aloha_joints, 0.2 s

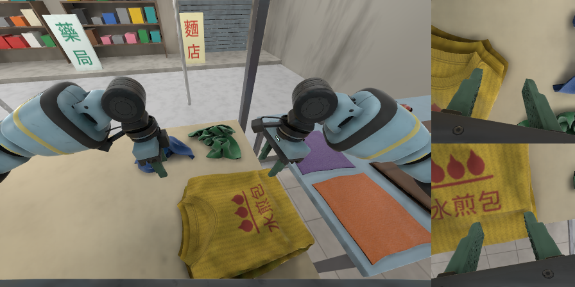R joints 100 42 -65 114 90 -99 -34, 451 -153 980, -1 17 -99, 97 24 3, 50. L joints 107 41 -73 114 92 -98 -3, 447 155 979, -2 -9 -100, 97 25 -5, 50. Torso joints 417. Base. Head 0 45. Camera 190 0 1327, 71 0 -71, 0 -100 0
[1.867, 0.718, -1.277, 1.986, 1.599, -1.713, -0.055, 0.45, 1.754, 0.727, -1.138, 1.993, 1.562, -1.724, -0.594, 0.46, 0.417, 0.000, 0.000, 0.000, 0.000, 0.785]

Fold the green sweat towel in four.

[1.838, 0.697, -1.147, 2.011, 1.578, -1.811, -0.029, 0.45, 1.749, 0.698, -1.037, 2.017, 1.547, -1.813, -0.564, 0.46, 0.393, 0.000, 0.000, 0.000, 0.000, 0.786]
